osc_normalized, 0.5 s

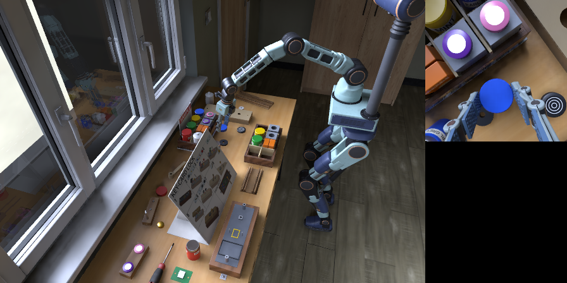R 646 227 78, 17 -7 -98, -36 -93 1, 54. Base. Camera 214 1586 1214, 26 -71 -66, -95 -31 -3

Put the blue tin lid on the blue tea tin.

[0.002, 0.388, 0.272, 0.006, 0.018, 0.528, 0.36, 0.000, 0.000, 0.000]
